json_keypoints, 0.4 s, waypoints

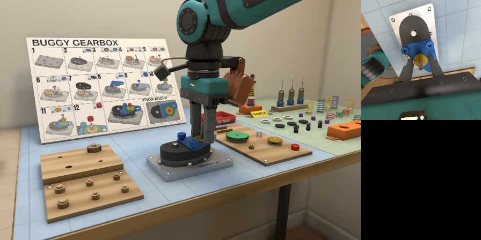R 470 -41 862, 0 0 -100, 93 -36 0, 40. Camera 132 411 1044, 64 -73 -26, -75 -66 0
{"arm": {"points": [469.8, -41.0, 982.1, 441.8, -30.5, 862.2, 497.4, -52.1, 862.1]}}

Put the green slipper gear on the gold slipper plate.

{"arm": {"points": [469.3, -43.0, 1028.9, 441.4, -32.5, 908.9, 497.0, -54.1, 908.9]}}
